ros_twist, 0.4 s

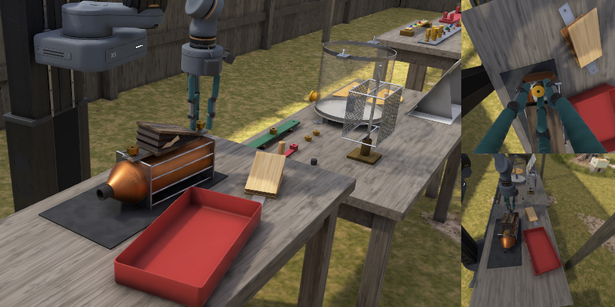R 443 -64 143, 0 0 -100, 95 30 0, 36. Base. Camera 994 -1246 638, -33 85 -40, 92 39 6

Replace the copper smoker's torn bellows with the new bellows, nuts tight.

twist: {linear: {x: 0.000, y: 0.000, z: 0.000}, angular: {x: -0.01, y: 0.00, z: -2.23}}
gripper: {position: 0.036}
cmd_vel: {linear: {x: 0.000, y: 0.000}, angular: {z: 0.000}}
